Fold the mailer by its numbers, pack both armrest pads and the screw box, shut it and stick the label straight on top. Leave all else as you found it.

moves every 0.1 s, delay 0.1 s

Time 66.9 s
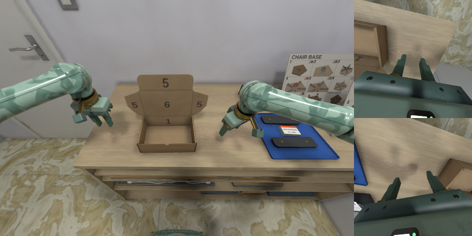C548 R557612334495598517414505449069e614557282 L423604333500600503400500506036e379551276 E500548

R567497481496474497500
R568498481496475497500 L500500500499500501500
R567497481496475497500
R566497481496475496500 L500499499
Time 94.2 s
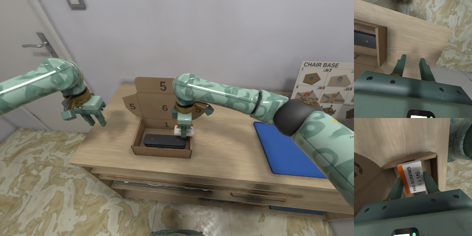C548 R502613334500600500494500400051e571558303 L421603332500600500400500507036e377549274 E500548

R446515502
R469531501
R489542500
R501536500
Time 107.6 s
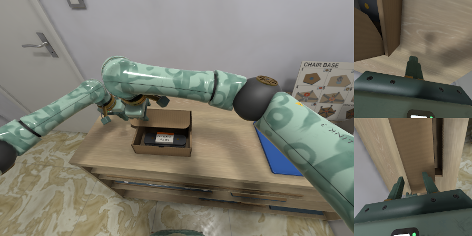C548 R470587336502591542495542409049e541545304 L437624359523595519403522509000e393570283 E500548

L510508516490501493500
L510508517490501494500
L509507515491501494500
L506504507494500496500
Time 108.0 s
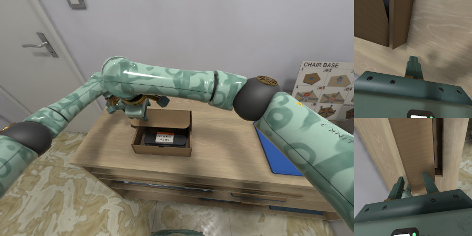C548 R470587336502591542495542409048e541545304 L442628366534594503406534507000e410568294 E500548

L502502502
hold
hold
hold
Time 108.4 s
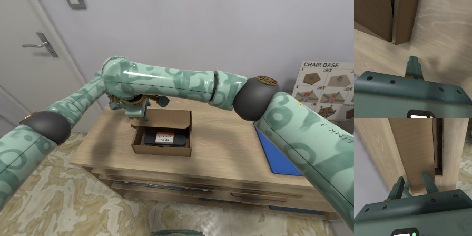C548 R471587336502591542495542409048e541545304 L444629369538593498408538505000e419565299 E500548

hold
L516502498500500496500
L532504496500500491500
L539505494499500489500
R500502501 L535505493499501489500
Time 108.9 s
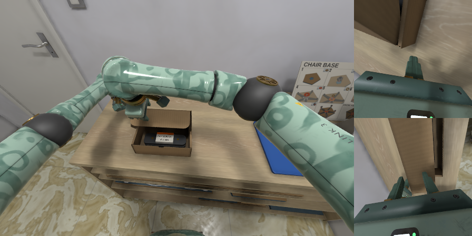C548 R470587336502591542495542409048e541545304 L450630368543590498410543505000e420567298 E500548

R499510500 L524503491500501493500
R498518499 L510502488500500497500
R498523496e498517498 L501500491
R498524493e499518497
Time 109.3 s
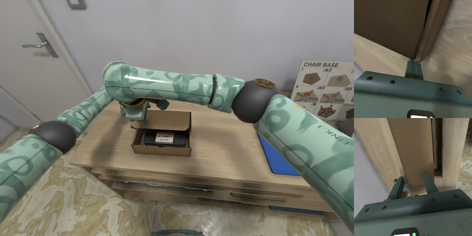C548 R470591336502591542495542409048e540547304 L460631364552585497415552505000e419572295 E500548

R499525492
R500525492
R500524493
R500521495
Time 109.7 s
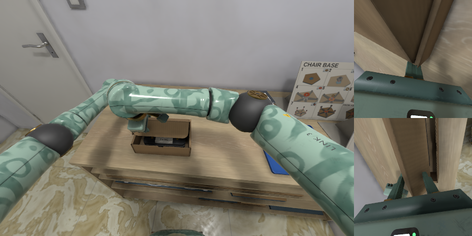C548 R470601333502591542495542409049e540554303 L460631363553585497415553505000e418573295 E500548

R500519495
R500518496
R501517498
R501514499
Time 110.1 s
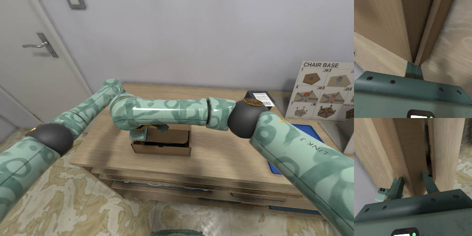C548 R469608330502591542495542409049e540558302 L460631363553585497415553505000e418573295 E500548

R501510500
R501507501500500499518
hold
R501503502
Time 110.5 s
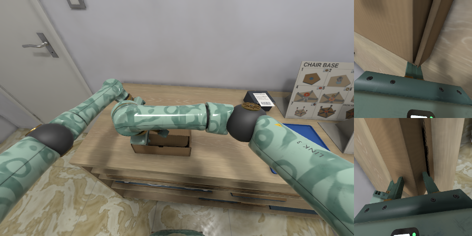C548 R469612329502591542495542410054e540561301 L460631363553585497415553505000e418573295 E500548

hold
R500500498
R499502490
R499505483
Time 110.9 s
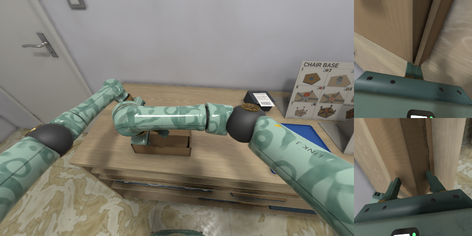C548 R470613329502591542495542409068e540561301 L460631363553585497415553505000e418573295 E500548

R499511484
R499518489 L498498500
R500520493 L484490505500500501500
R500517495 L469481509500500503500
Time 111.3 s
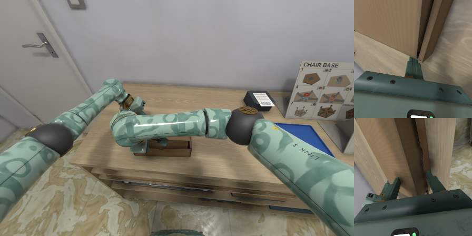C548 R469617324503590543495543410068e540564300 L460631363553585497415553505000e418573295 E500548

R500515496 L462475502501500511500
R500512497 L460474491501500519500e464485493
R500509498 L460473484502500524500
R500506499 L463475482501499524500
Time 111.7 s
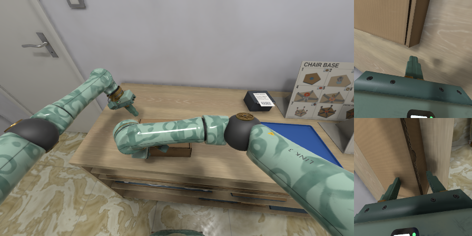C548 R469623323502590543495543410068e540567298 L445622364539592498408539506000e409567294 E500548

L477483488501500515500
L492494495500500505500
L500500499499500501500
L501500500
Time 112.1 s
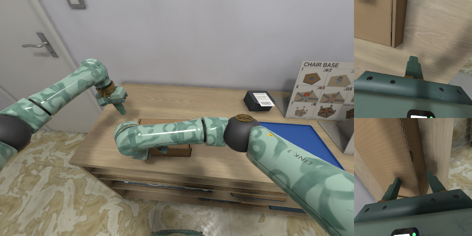C548 R469624323502590543495543410068e540568298 L435615359518598500402518505000e400562291 E500548

R500498499 L501499499500503500500
R500478496 L503497497503514499500
R504458495500500500462 L505495494506527499500
R525462503504499501500 L506494493507533499500
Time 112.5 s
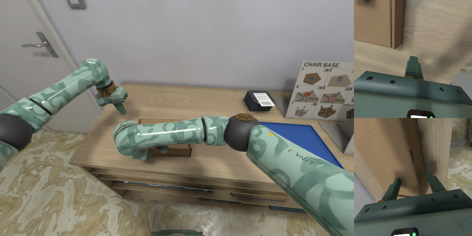C548 R469621322502591542495542410068e540566299 L436614358518598499403518514000e400562291 E500548

R548478514507498501500 L507494493508534498500
R562488520508498502500 L508495493508534498500
R563489521509497502500 L507494493507534499500
R562490520510497501500 L506494492507533499500
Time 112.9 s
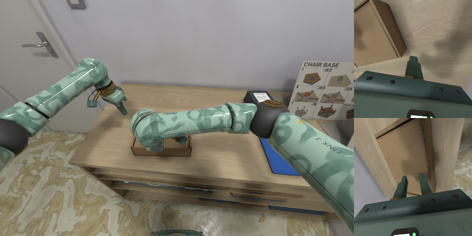C548 R486610326499587550496550413030e558560303 L438612356521598501422516561000e398564289 E500548

R563492521510497501500 L506494492507533498500
R563495521511497502500 L506495492507534498500
R563496520512496502500 L507494492508534498500
R562498520513496502500 L506494492508534499500
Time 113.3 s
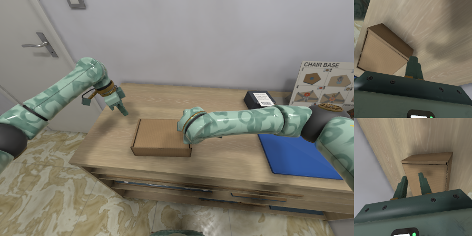C548 R512607335494578562499562421030e588560298 L441610353524597501461509592000e397565288 E500548

R561498520513496502500 L506494493507531499500
R561499520513496502500 L504497495504520499500
R562499519513496502500
R562498519513496503500
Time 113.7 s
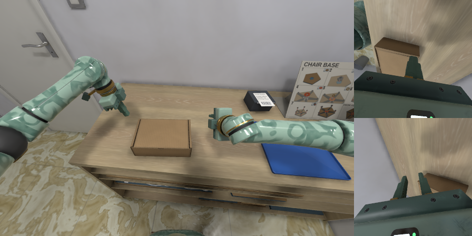C548 R538606344487565575501575434030e613559281 L443608350526597500502500600000e396567287 E500548

R561498518513495503500
R561498519513495502500e526488460
R561499518511496502500e519489467
R561499517509497502500e513492473
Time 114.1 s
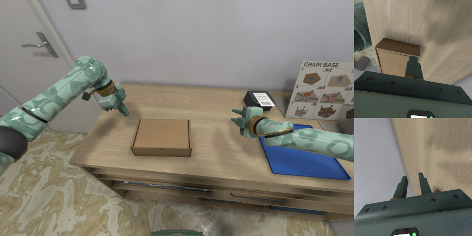C548 R564605353480549585502587450030e628555263 L443608350526597499503500600000e396567287 E500548

R562500517507498502500
R561500517
R561501516
R561500516501500500500
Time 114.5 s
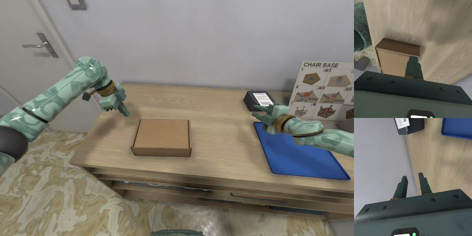C548 R591606361476540588501591459030e633553253 L443608350526597499503500600000e397567287 E500548

R562500516
R563502516500500500500
R557501515
R536501508
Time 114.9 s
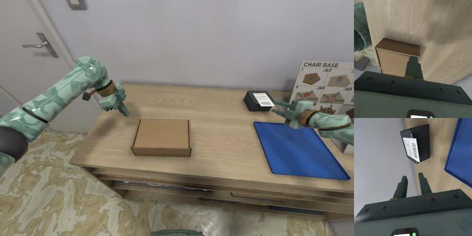C548 R617606368476540589501591460030e632557253 L443608350526597499503500600000e396567287 E500548

R512500502
R500499500
hold
hold
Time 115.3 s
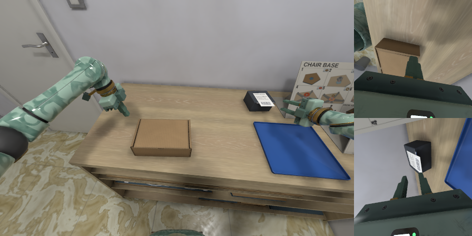C548 R627606371476539589501591460030e631559255 L443608350526597499503500600000e397567287 E500548

hold
R497512508
R493524517500499500500
R491530522
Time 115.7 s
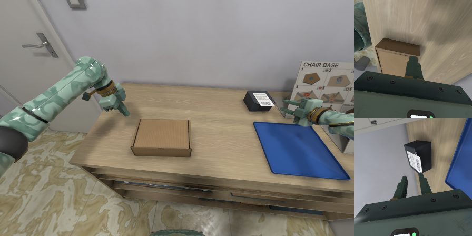C548 R626608372476539589501592460030e629561257 L443608350526597499503500600000e397567287 E500548

R492527522
R493517519500500500500
R494507516
R495502516
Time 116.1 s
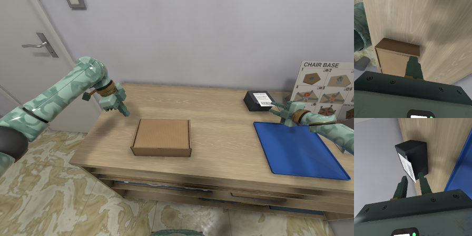C548 R623619381474539588501592460030e620570267 L443608350526597499503500600000e397567287 E500548

R496501515
R497500509
hold
hold
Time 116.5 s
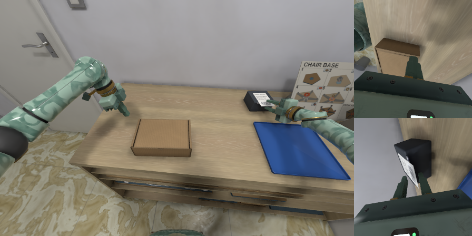C548 R621620387474539588501591460030e614571274 L443608350526597499503500600000e397567287 E500548

hold
hold
R500500500500500500470
hold
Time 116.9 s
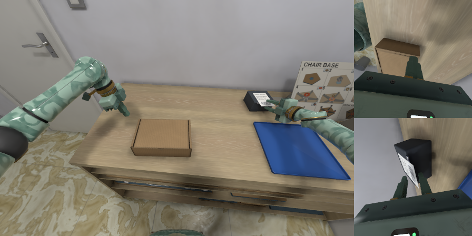C548 R621620387475539588501591460027e614571274 L443608350526597499503500600000e397567287 E500548

hold
hold
R500500499
R500491500
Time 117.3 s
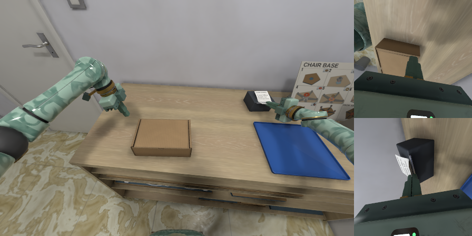C548 R621618388475538589501592461000e614571275 L443608350526597499503500600000e397567287 E500548

R500479501 L500499500
R500468501
R500463501
R501460502
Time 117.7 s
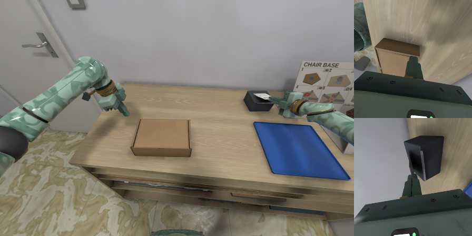C548 R621609388475539588501591460000e618565273 L443608350526597499503500600000e397567287 E500548

R500469502
R500484501
hold
hold
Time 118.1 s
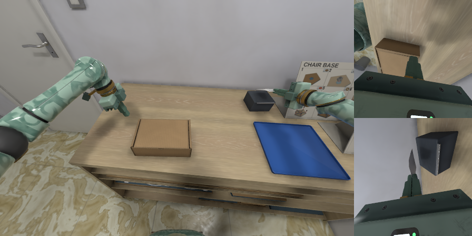C548 R621599388475540588501591459000e622557271 L443608350526597499503500600000e397567287 E500548

hold
R475497490
R449495481
R440495476
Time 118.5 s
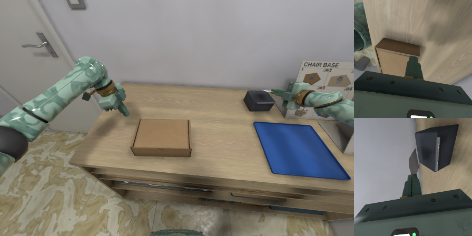C548 R614599386475540588501591459000e624556269 L443608350526597499503500600000e396567287 E500548

R443496477
R444498478e499465508
R442498476499500500500e496474509
R441500474498501500500e495488509
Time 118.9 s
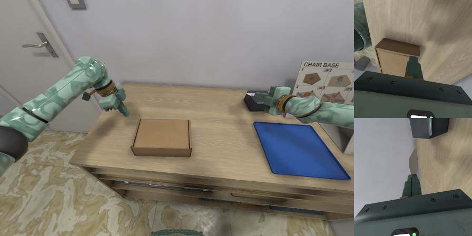C548 R590597376475540588501591459000e627541268 L443608350526597499503500600000e397567287 E500548

R439500474498501500500e493497511
R438501474498501500500
R438500475
R439501475499500500500
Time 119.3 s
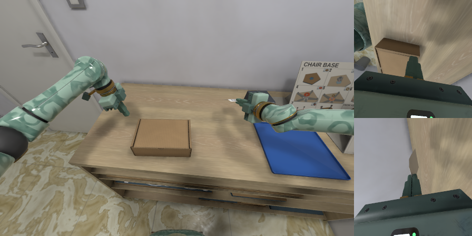C548 R564598364477542588500590457000e624538273 L443608350526597499503500600000e397567287 E500548

R439500475498501500500e476504529
R439499474e470504532
R439499473499501500500e465508533
R440499472499501500500e460513532 L515499501500500504500
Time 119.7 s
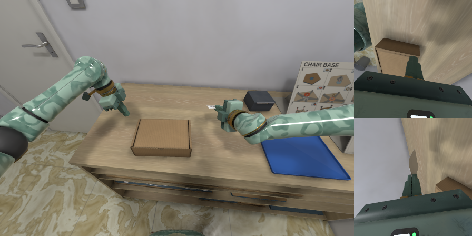C548 R538598353478544587500589454000e614540285 L443608350526597499503500600000e397567287 E500548

R441498472499501500500e456516530 L535498502500500509500
R443498472499501500500e452518527 L549497503501500512500
R443499471499501500500e448520523 L551497503501500512500
R442500474499501500500e444521519 L550497502500500511500
